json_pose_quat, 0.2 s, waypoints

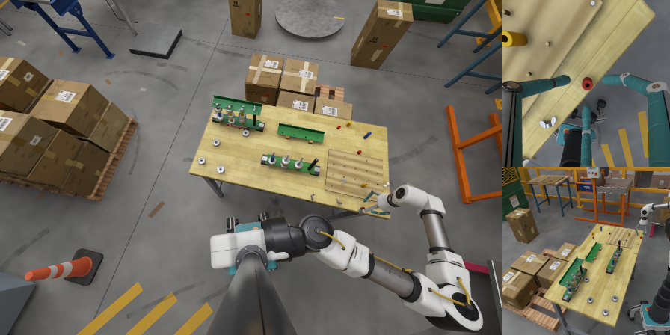R 107 -653 46, 1 0 -100, -97 22 -1, 59, tips 0 -36 200, 31 18 199, -31 18 200. Base. Camera 37 -20 1048, 36 -4 -93, -13 -99 -1
{"arm": {"position": [0.107, -0.653, 0.046], "rotation": [0.003, -0.623, 0.782, -0.001], "gripper": 0.059, "thumb": [0.000, -0.036, 0.200], "index": [0.031, 0.018, 0.199], "middle": [-0.031, 0.018, 0.200]}, "base": [0.000, 0.000, 0.000]}

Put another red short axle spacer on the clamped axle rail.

{"arm": {"position": [0.107, -0.654, 0.043], "rotation": [0.003, -0.623, 0.782, 0.000], "gripper": 0.057, "thumb": [0.000, -0.033, 0.200], "index": [0.029, 0.017, 0.200], "middle": [-0.029, 0.017, 0.200]}}
